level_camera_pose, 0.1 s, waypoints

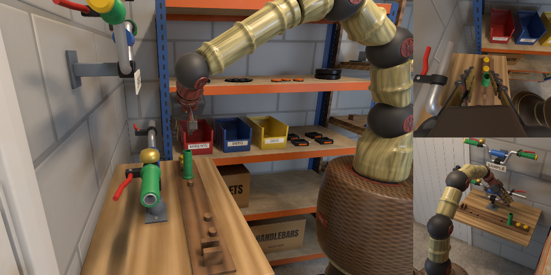R -79 241 787, -16 72 67, 96 -5 28, 38. Base. Camera 435, 0 32 95, 100 0 0
R480560447484572567596495528038 B500500500

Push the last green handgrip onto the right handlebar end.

R485569444478554581595495529038
